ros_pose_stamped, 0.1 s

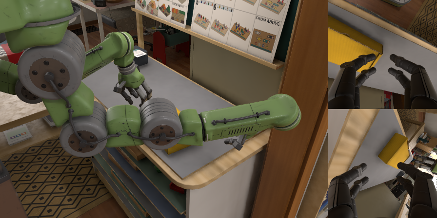R 516 -295 126, 4 74 -67, -52 58 62, 69, tips 18 -43 147, 18 42 147, -18 43 147, -18 -43 147. L 443 39 120, 26 4 -97, -28 96 -4, 31, tips 18 24 146, 18 -23 146, -18 -23 146, -18 23 146. Base. Camera -107 -735 718, 54 62 -56, 74 -67 -2
right_pose: {position: {x: 0.5157, y: -0.2947, z: 0.1257}, orientation: {x: -0.241, y: 0.881, z: 0.386, w: 0.130}}
right_gripper: {position: 0.0690}
right_thumb: {thumb_x: 0.0185, thumb_y: -0.0427, thumb_z: 0.1466}
right_index: {index_x: 0.0184, index_y: 0.0424, index_z: 0.1470}
right_middle: {middle_x: -0.0184, middle_y: 0.0430, middle_z: 0.1467}
right_ring: {ring_x: -0.0184, ring_y: -0.0425, ring_z: 0.1467}
left_pose: {position: {x: 0.4434, y: 0.0388, z: 0.1204}, orientation: {x: -0.142, y: 0.981, z: 0.000, w: 0.131}}
left_gripper: {position: 0.0310}
left_thumb: {thumb_x: 0.0182, thumb_y: 0.0239, thumb_z: 0.1462}
left_index: {index_x: 0.0184, index_y: -0.0230, index_z: 0.1458}
left_middle: {middle_x: -0.0184, middle_y: -0.0226, middle_z: 0.1460}
left_ring: {ring_x: -0.0184, ring_y: 0.0226, ring_z: 0.1457}
base: {forward: 0.0000, left: 0.0000, turn_left: 0.000}

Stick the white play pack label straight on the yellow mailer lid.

right_pose: {position: {x: 0.5165, y: -0.3184, z: 0.1390}, orientation: {x: -0.161, y: 0.934, z: 0.312, w: 0.069}}
right_gripper: {position: 0.0692}
right_thumb: {thumb_x: 0.0185, thumb_y: -0.0426, thumb_z: 0.1466}
right_index: {index_x: 0.0184, index_y: 0.0416, index_z: 0.1472}
right_middle: {middle_x: -0.0184, middle_y: 0.0427, middle_z: 0.1467}
right_ring: {ring_x: -0.0184, ring_y: -0.0433, ring_z: 0.1464}
left_pose: {position: {x: 0.4797, y: 0.0897, z: 0.1183}, orientation: {x: -0.246, y: 0.950, z: -0.013, w: 0.194}}
left_gripper: {position: 0.0272}
left_thumb: {thumb_x: 0.0182, thumb_y: 0.0211, thumb_z: 0.1468}
left_index: {index_x: 0.0184, index_y: -0.0210, index_z: 0.1458}
left_middle: {middle_x: -0.0184, middle_y: -0.0206, middle_z: 0.1460}
left_ring: {ring_x: -0.0184, ring_y: 0.0206, ring_z: 0.1457}
base: {forward: -0.0001, left: 0.0000, turn_left: 0.000}
